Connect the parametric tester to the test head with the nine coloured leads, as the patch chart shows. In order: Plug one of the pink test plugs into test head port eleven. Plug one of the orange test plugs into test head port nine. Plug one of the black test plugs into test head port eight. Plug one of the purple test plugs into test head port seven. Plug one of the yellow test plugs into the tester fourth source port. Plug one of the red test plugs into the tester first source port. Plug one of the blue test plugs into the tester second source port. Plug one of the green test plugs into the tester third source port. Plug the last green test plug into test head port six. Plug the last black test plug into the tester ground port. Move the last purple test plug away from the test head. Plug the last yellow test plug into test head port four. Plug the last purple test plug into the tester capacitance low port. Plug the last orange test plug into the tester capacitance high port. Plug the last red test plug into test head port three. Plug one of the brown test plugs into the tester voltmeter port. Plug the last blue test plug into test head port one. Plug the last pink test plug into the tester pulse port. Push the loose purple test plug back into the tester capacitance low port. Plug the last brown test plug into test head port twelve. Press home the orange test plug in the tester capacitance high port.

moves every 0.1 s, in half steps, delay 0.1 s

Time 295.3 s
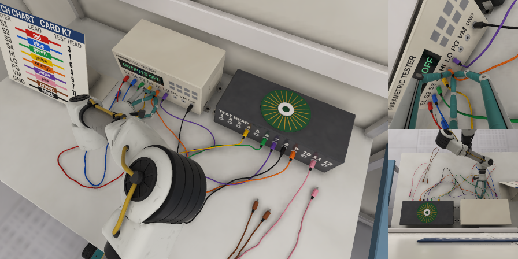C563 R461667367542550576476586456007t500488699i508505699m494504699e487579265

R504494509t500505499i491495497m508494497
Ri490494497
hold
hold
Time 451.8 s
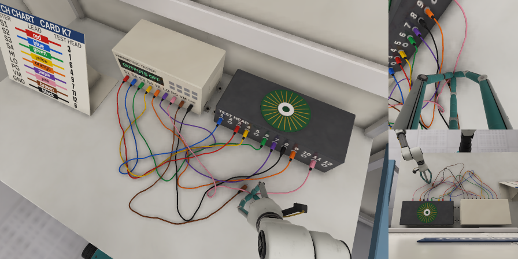C563 R544672279509588546482547414002t500494700i507505700m494504700e533609157

R519498552
R516506545
R510514535
R505514522
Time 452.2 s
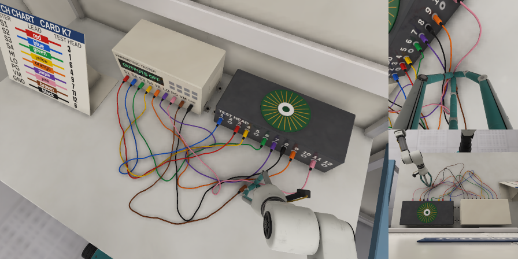C563 R548672287509589546482546413002t500494700i507505700m494504700e536607165

hold
hold
hold
hold
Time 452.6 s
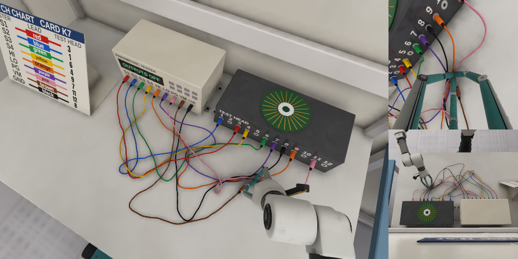C563 R549674290509589546482547413002t500494700i507505700m494504700e536607168

R498502500
R498508500
R498512500
R496512499
Rt500505497i494496496m506496497
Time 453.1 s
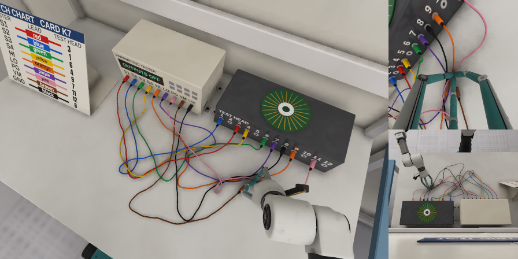C563 R549675290509588546482547414002t500494700i507505700m494504700e536608168

Rt500496498i501500498m498501498
Rt500490499i506503499m492504499
Rt500490500i507504500m491505500
hold
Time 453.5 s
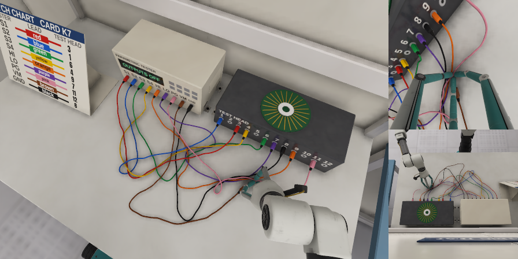C563 R549676290509588546482547413007t500490699i509505699m492505698e536608168

hold
hold
hold
Rm500499500
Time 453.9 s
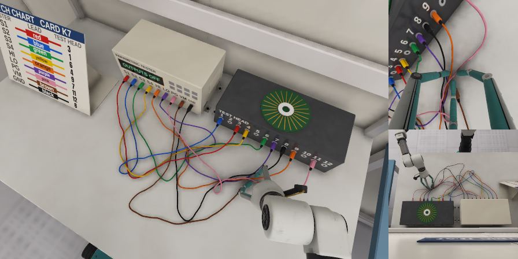C563 R549676290509588546482547413021t500483699i514509699m485508699e536608168

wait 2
R497492493t500494500i506503500m495503500
R494484488t500493500m494504500
R494466482
R492454482500502498500i502501500
R484456480505510497500
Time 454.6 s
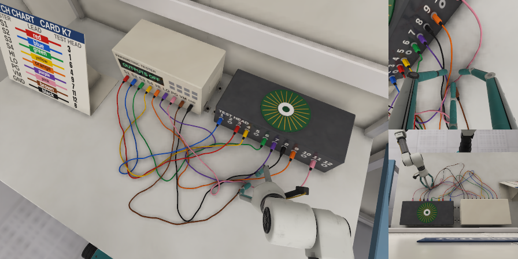C563 R548673288509588546482547414034t500476699i520511699m480512699e536608166

R476468478510520494500
R469480474514532491500
R463488473519538490500
R459494472519542488500
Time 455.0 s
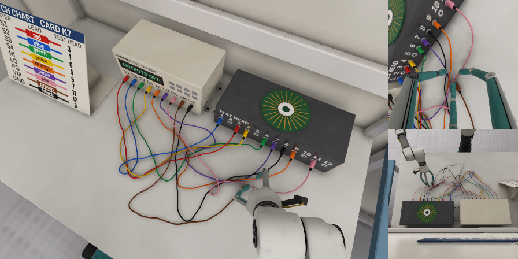C563 R546669285518585549473552419035t500476699i520512699m479512699e535608161

R459496472519544488500
R459496472519544488500
R459496474519544488500
R461496475519544488500
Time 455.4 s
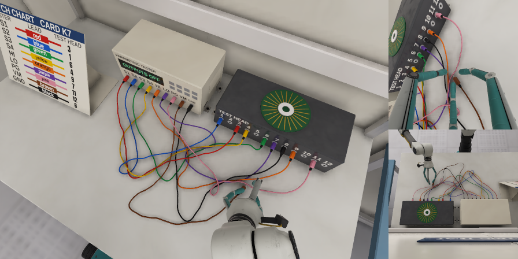C563 R541668280536578551459562433035t500476699i520512699m479512699e533608156

R462496477519542488500
R468496480517534489500
R475496484512526492500
R484496490507516495500
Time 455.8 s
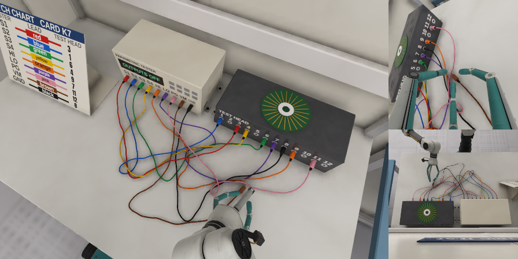C563 R536667277551570550451571450035t500476699i520512699m479512699e534608159

hold
hold
hold
hold
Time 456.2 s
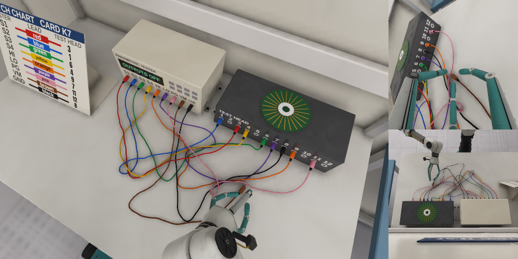C563 R535667276555568548449573454035t500476699i520512699m479512699e535608161

R500510516500494500500t500503500i498499500m502499500e500498502
R503522531502488500500t500505500i496498500m503498500e502496502
R506534538502486500500m503498500e503498505
R503538531500486500500t500501500i499500500m500500501e500506508
R500538518t500505499i494497499m506497499
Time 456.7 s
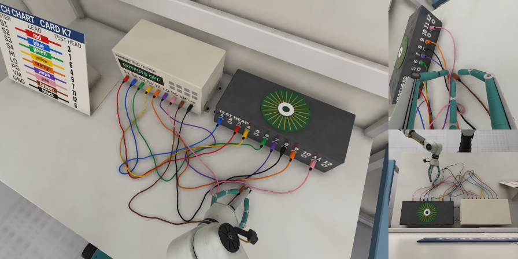C563 R536670280552568551451573452028t500480699i517510699m482510699e535607163

R498536510t500501500i499499500m501499500
R497524503t500503499i497498499m504498499
Rt500501501i499499501m501500501
R498504500t500504501i497498501m503498501
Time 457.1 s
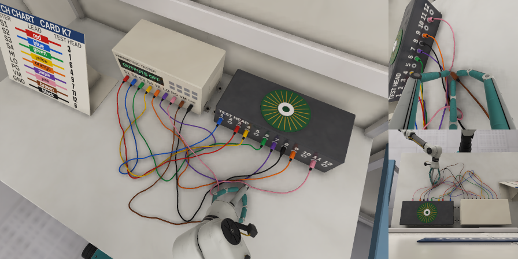C563 R536676282550569553453573450022t500483699i514508699m485509699e536608164

R497502497t500503501m503498501
R497504497t500505500i495497500m504498500
Rt500506500i495497500m505498500
R498502500t500502499i497499499m503500499
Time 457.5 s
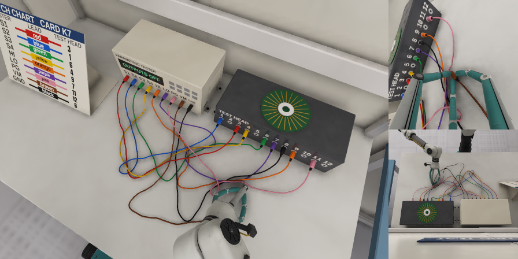C563 R536677282550568553453573450014t500487700i512506700m487506700e536609164

Rt500504498i492497497m508498497
Rt500507496i489496495m511496495
Rm511496496
Rt500505498
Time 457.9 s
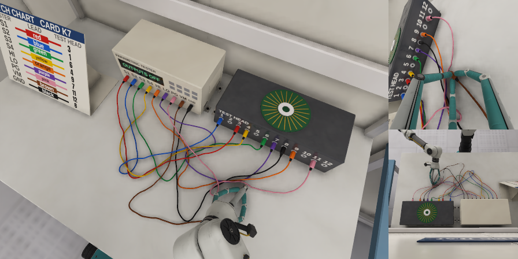C563 R536678282550568553453573450008t500492698i510504699m489504699e536609164

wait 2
R486492489
R476480478
R473452475
R478418481i489497496m512497496
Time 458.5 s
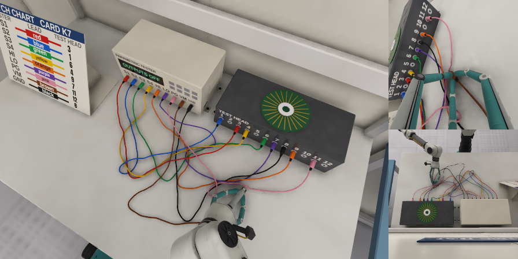C563 R534676280550569553453573450008t500492698i510504699m489504699e535609163

R486386489
R497370493
R528376494502496498500t500503500i488497496
R563396494503490497500
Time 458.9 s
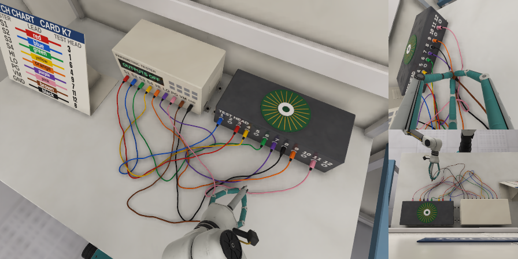C563 R533659278550568553453573450008t500492698i510504699m489504699e534607160

R601432490505484497500
R625462490507482497500
R642484490507480495500m512497496
R648492491507480495500
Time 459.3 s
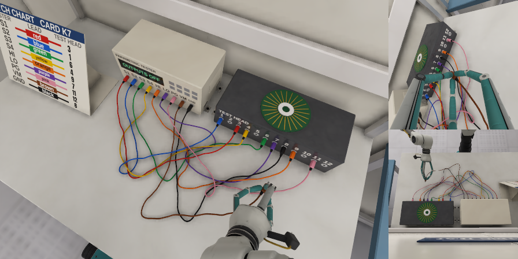C563 R549649278546567558458574448008t500492698i510504699m489504699e531608150

R648496491507478495500i488497496
R648498491507478495500t500502499
R646510490508480494500m512498496
R639524495508482494500
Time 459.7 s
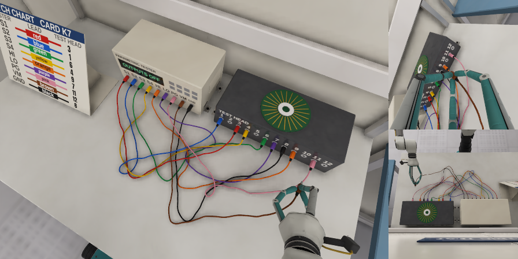C563 R572649277539565565465576446008t500492698i510504699m489504699e528611143

R610558503505486495500i488498496
R575584511
R540590513503496497500
R518576510
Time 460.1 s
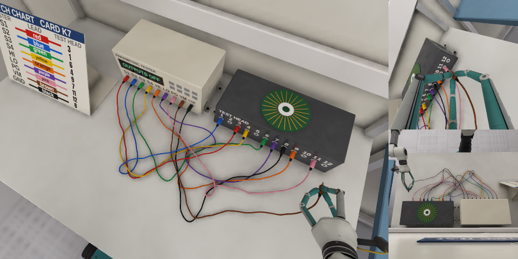C563 R590658278535562570471578445008t500492698i510505699m489505699e529611145

R505546507
R499520504
hold
Rt500501500
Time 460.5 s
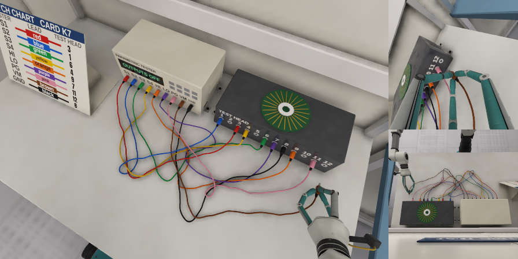C563 R592666279536561570472579445008t500492698i510505699m489505699e530612147

hold
hold
R501496513t500505498i483495493m517495493
R510494529500502498500t500506498m518495493
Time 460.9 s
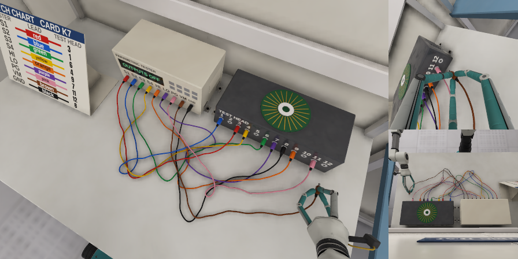C563 R592667279536561570472579446008t500492698i510505699m489505699e530612147

R519494550i482494493m519495493
R525494561
R526494557i482495493m518495493
R522494548t500504499
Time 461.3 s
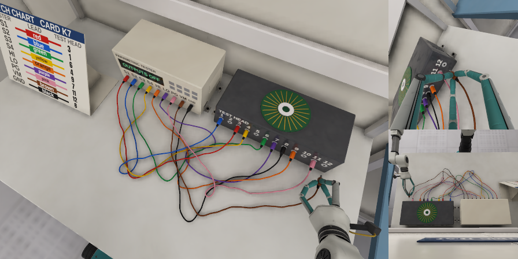C563 R595666287536561570472579446007t500493698i510504699m489505699e532612153

R515494534
R511494525
R506496518m518496493
R503498513500500498500
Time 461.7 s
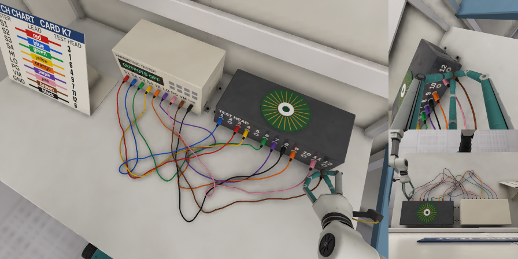C563 R599666293537561570472579446007t500493698i510505699m489505699e534612160

R501500513
R502498511
R500498510t500503499i482495493
hold
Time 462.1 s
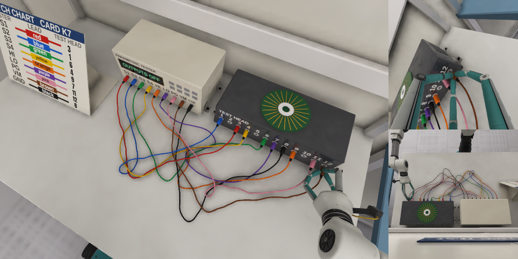C563 R600666294537561570472579446007t500494698i510505699m489506699e535612162

hold
hold
R498494508t500507498i474490489m526489489
R500494510t500508497i473489488m528488488
R501492515i472489487
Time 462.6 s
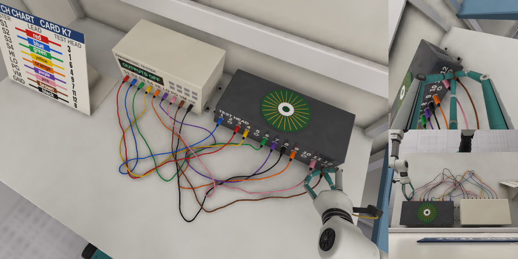C563 R600666295537561570472579446006t500496697i509506699m489506699e535612163

R502494517
R502494517t500506498i474489488m527489489
R504494519
R504494519t500505498
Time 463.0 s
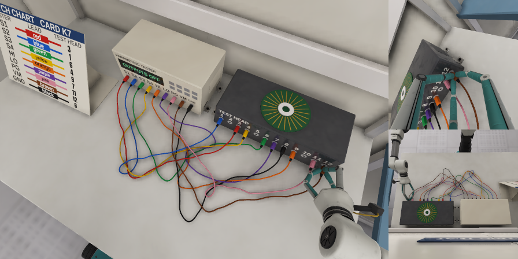C563 R600666296537561570472579445005t500497696i509507699m489507699e536612164

R504494519t500504499m527490488
Rt500501500i473492489m528493488
R499498512i473493489
Rt500501500
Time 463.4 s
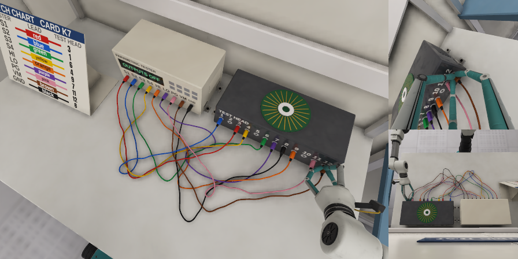C563 R601665297537561570472579446002t500499696i509505698m490505698e536612166

Rm529494488
Rt500500501i472493489
hold
R497498505t500499500i486497495m515497495
R496498501t500500499i499500500m500499500
R493494496t500499499i501500500m499500500
R492488492t500499500i501501500m499501500
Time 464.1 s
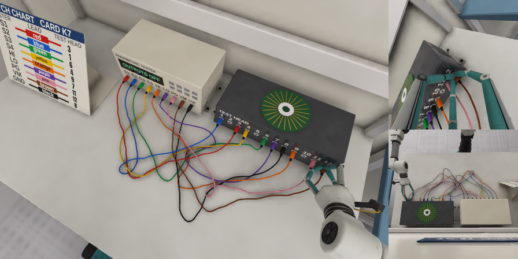C563 R601665298537561570472579446004t500498696i510505698m489505698e536612166

R487478485
R483464478t500499501m500501500
R474452463t500489501i506504500m494504500
R465444447t500481502i511507500m489507500
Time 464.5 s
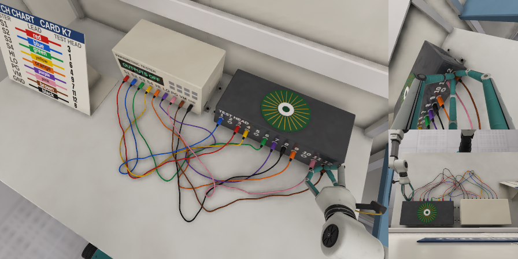C563 R600663296537561570472579446007t500497696i512506698m488506699e535611164

R447438435t500478502i514508501m486509501
R428434430498500502500t500485502i508505501m492506501
R408432434495500503500t500492501
R397434441493502505500
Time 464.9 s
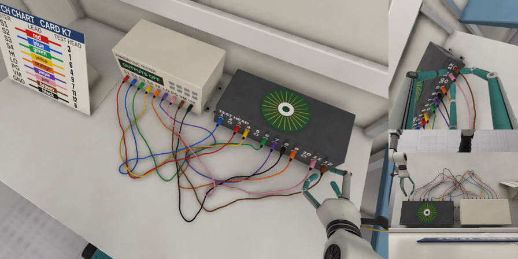C563 R593654286537561570472579446043t500474699i525514699m475514699e532610153

R389438448493502505500
R384440451493502505500
R386442453493502505500
R389444454492502506500e483506467
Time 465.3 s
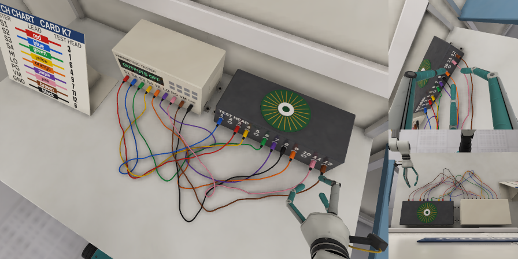C563 R576644277537564568470577444045t500471699i525514700m475515700e527610142

R402450461493500505500e487506475
R421460469493500505500e493506484
R446472477e494504488
R468484487
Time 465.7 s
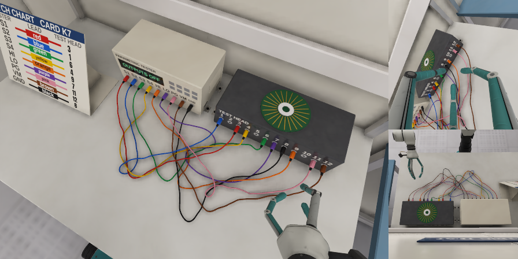C563 R560637271536567565468574441046t500471699i525514700m475515700e525611138

hold
hold
hold
R480498514t500502500i497499500m502498500
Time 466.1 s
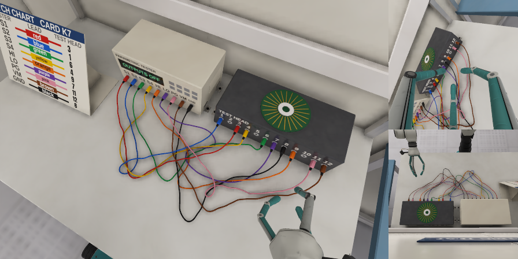C563 R557635269535568564467573441046t500471699i525514700m475515700e525611137

R460500530t500508500i493496500m507496500
R434504555t500511500i490494500m510494500
R416508571502500498500t500501500i497498499m503498499
R399510581t500507498i489494497m511494497
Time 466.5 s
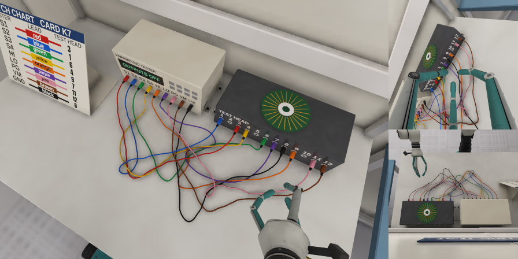C563 R551636274535568564467573441027t500480699i517510700m482510700e527610141

R392512586502500498500t500503500i498499500m503498500
R389510589502500498500t500506499i493496499m507496499
R389510589502500498500t500498502i502501502m498501502
R389510591t500501500i498499500m502499500e531470622
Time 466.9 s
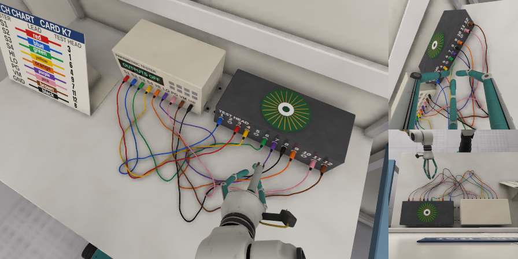C563 R534638288536567565468574442016t500484698i512507698m488507698e533606156

R389510589502500498500t500500501i503502501m497502501e524468629
R389510589502500498500e513468640
R389512589502500498500e506472643
R389512589502500498500e497476647
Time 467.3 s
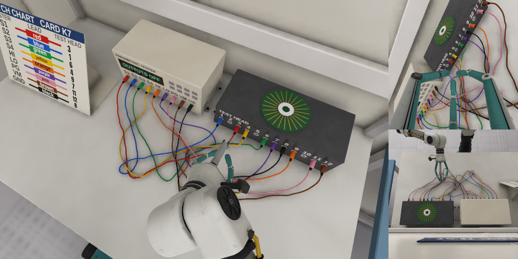C563 R517640303536566566468575442020t500483700i514508699m486508699e537601178

R389512589502500498500e486480651
R389510589502500498500e476480650
R389510589502500498500
R389510589503500497500
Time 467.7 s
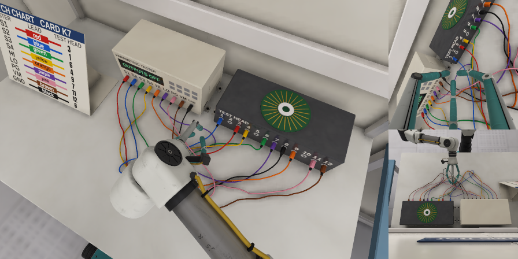C563 R500642318537565567469576443021t500483700i514508699m485509699e535597204

R389512589
R389512589504498499500e439496634
R389510589504498499500
R389510589
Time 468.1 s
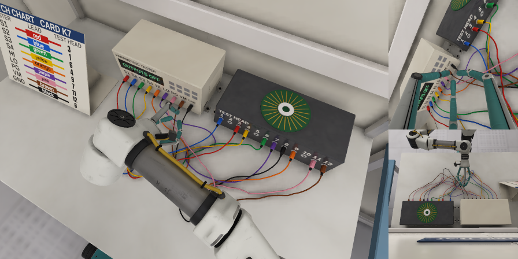C563 R482644333537564567469577444021t500483700i514508699m485509699e527595228

R389512589502500498500
R391516592502500498500
R399520592e414512599
R425536594504500499500e426522580
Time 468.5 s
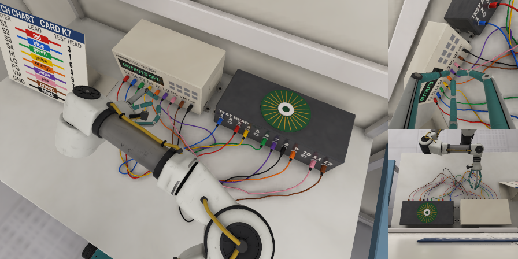C563 R465647348538563568470578445021t500483700i514508699m485509699e514595248

R459552591e443532559
R487556575
R506548555
R507530530
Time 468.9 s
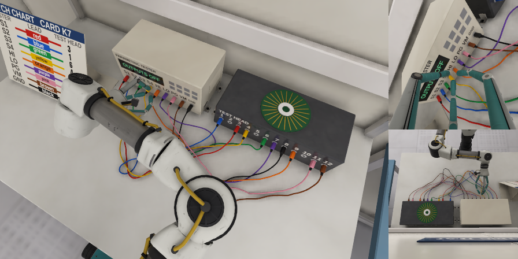C563 R458655362538562568470578446021t500483700i514508699m485509699e503599260

hold
hold
hold
hold
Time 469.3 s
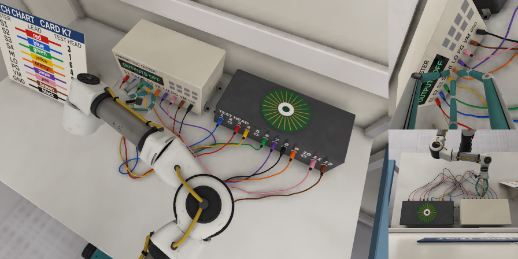C563 R459658365538562569470579446021t500483700i514508699m485509699e502602261

hold
R504512509
R510524519
R513536525498498498500
R513538524
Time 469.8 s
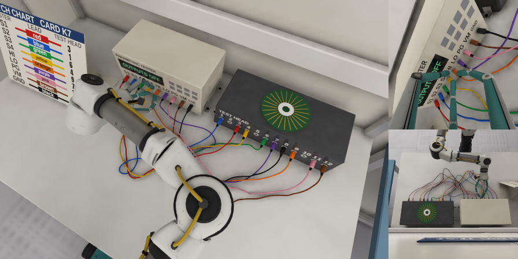C563 R461660367538562569470579446021t500483700i514508699m485509699e502603261

R508534518
R506528510
R501518504
Rt500503500i498499500m502499500
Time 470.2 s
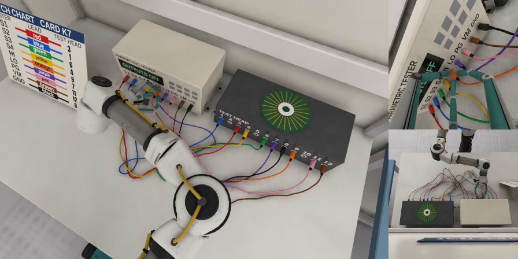C563 R462666370538562569471579445021t500483700i514508699m485509699e502606262

R498502500t500505500i496498500m504498500
R496502499t500505500
Rt500505500i496498500m500500501
R497502497t500501500i499499500m501499500
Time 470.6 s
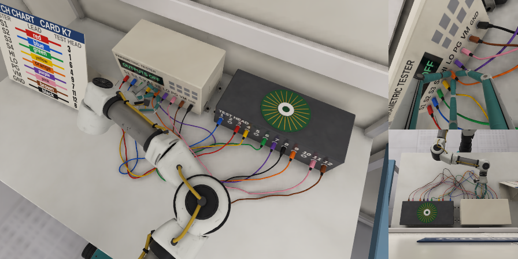C563 R462667370538562569471579445013t500489700i512507699m487507700e502607262

Rt500505498i493496497m507496497
Rt500506498i491496497m510495497
Rt500505498i493497498m508496497
Rt500505499i492497498m508496498
R498498500t500505498m508496497
hold
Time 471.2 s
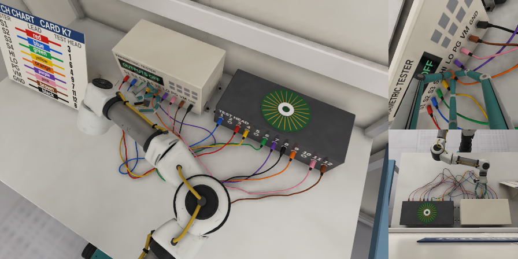C563 R462667370538562569471579446010t500491699i510504699m488505699e502607262

Rt500506498i491497497m509496497
hold
Rt500509497i487494495m514493495
R502496502t500512496i484492493m517491493
R503494505i483492493
R505494507t500512496i482492493m518490493
R506496510t500513495i481491492m520489491
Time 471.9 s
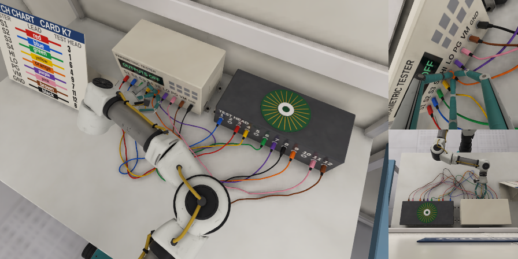C563 R462667370538562569471579445007t500493698i510503699m489506699e502607262

R508496510i480490491m521488490
R508498510
R508498510
R508498510
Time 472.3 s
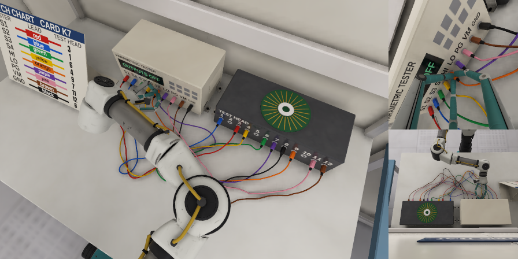C563 R463666371538562569471579445004t500497696i509502698m489506699e502607262

R506500510
Ri479492492
hold
hold
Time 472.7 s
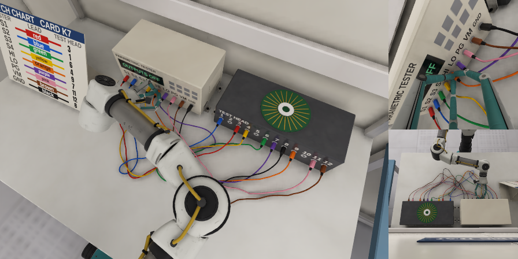C563 R463666371538562569471579445003t500499696i509502698m489506699e502607262

R501500504t500503499i489496496m511494496
R500500500t500499500i500499500m500500501
R498498498i501500500m499501500
R495494495t500498500i501501500m499501500
